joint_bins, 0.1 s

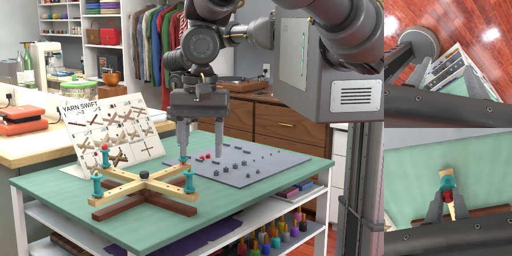R joints 88 70 -109 118 -71 -11 92, 378 -449 161, 0 0 -100, -70 72 0, 18. L joints 120 40 -114 134 -71 14 76, 401 260 336, 0 0 -100, 96 -27 0, 60. Torso joints 895. Base. Camera 509 1137 600, -10 -97 -24, -99 11 -1

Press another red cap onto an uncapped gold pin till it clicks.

128 128 128 128 128 128 128 0 128 128 128 128 128 128 128 139 128 128 128 128
